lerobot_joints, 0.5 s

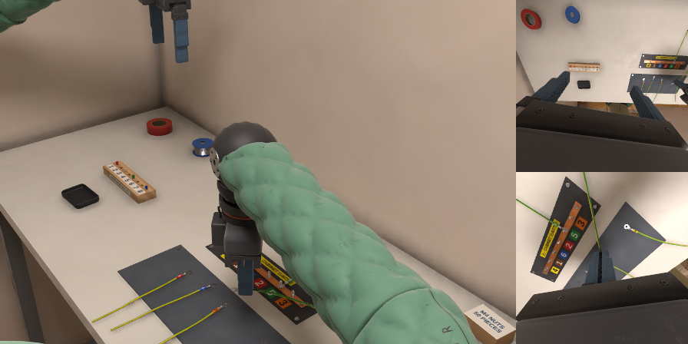R joints 69 25 -89 111 69 -89 116, 626 63 860, 0 1 -100, -51 -86 -1, 3. L joints 47 62 -31 116 80 -115 41, 665 442 1100, 0 0 -100, 0 -100 0, 110. Torso joints 715. Camera 335 -537 1419, 40 77 -49, 89 -46 0
{"right_j1.pos": 69.5, "right_j2.pos": 24.9, "right_j3.pos": -88.6, "right_j4.pos": 110.8, "right_j5.pos": 69.4, "right_j6.pos": -89.3, "right_j7.pos": 116.3, "right_grip.pos": 3, "left_j1.pos": 47.3, "left_j2.pos": 62.2, "left_j3.pos": -30.8, "left_j4.pos": 115.6, "left_j5.pos": 80.4, "left_j6.pos": -115.3, "left_j7.pos": 41.3, "left_grip.pos": 100, "t1.pos": 715.4}

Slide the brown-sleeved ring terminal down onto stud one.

{"right_j1.pos": 75.0, "right_j2.pos": 13.8, "right_j3.pos": -89.6, "right_j4.pos": 97.1, "right_j5.pos": 74.5, "right_j6.pos": -88.7, "right_j7.pos": 78.8, "right_grip.pos": 0, "left_j1.pos": 47.4, "left_j2.pos": 62.1, "left_j3.pos": -30.8, "left_j4.pos": 115.6, "left_j5.pos": 80.3, "left_j6.pos": -115.3, "left_j7.pos": 41.3, "left_grip.pos": 100, "t1.pos": 715.8}
